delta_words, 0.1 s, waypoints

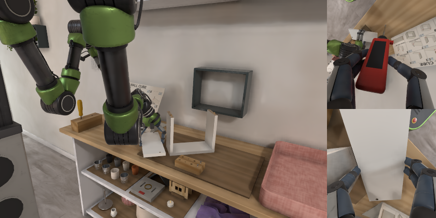R -53 463 918, 0 100 0, -98 0 -17, 93, tips 0 -55 145, 12 55 147, -12 55 147. L -286 139 1051, 47 88 3, -19 7 98, 35, tips 0 20 141, 12 -33 148, -12 -32 148. Base. Camera 1314, 0 30 95, 100 -1 0

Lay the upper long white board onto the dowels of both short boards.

R up 10 near 5 close 14t500543493i500464497m500464497 L up 1 near 1 tipaway 0 close 14t500468481i500535488m500533490 B500500500
